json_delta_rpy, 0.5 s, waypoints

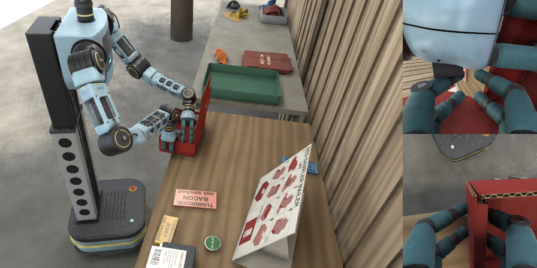R 360 -147 809, 3 10 -99, 36 93 10, 5, tips 19 -9 128, 19 13 128, -19 13 128, -19 -8 127. L 433 -178 888, -12 -87 -47, 6 46 -88, 12, tips 18 13 130, 19 -15 131, -19 -15 131, -19 14 130. Base. Camera 295 -1238 1770, 15 77 -62, 99 -14 6

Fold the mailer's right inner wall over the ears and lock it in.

{"right": {"position": {"x": -0.1, "y": 0.5, "z": 0.0}, "rotation": {"roll": 0.0, "pitch": -0.1, "yaw": 0.1}, "grip": 0.00, "thumb": {"thumb_x": 0.0, "thumb_y": 6.0, "thumb_z": -1.5}, "index": {"index_x": 0.0, "index_y": -9.0, "index_z": -2.8}, "middle": {"middle_x": 0.0, "middle_y": -8.6, "middle_z": -2.5}, "ring": {"ring_x": 0.0, "ring_y": 11.6, "ring_z": -5.2}}, "left": {"position": {"x": -0.7, "y": 0.4, "z": -14.9}, "rotation": {"roll": 0.2, "pitch": 0.0, "yaw": 0.0}, "grip": 0.16, "thumb": {"thumb_x": 0.0, "thumb_y": 6.4, "thumb_z": 1.6}, "index": {"index_x": 0.0, "index_y": -0.3, "index_z": 0.1}, "middle": {"middle_x": 0.0, "middle_y": -0.3, "middle_z": 0.1}, "ring": {"ring_x": 0.0, "ring_y": 3.8, "ring_z": 1.3}}}
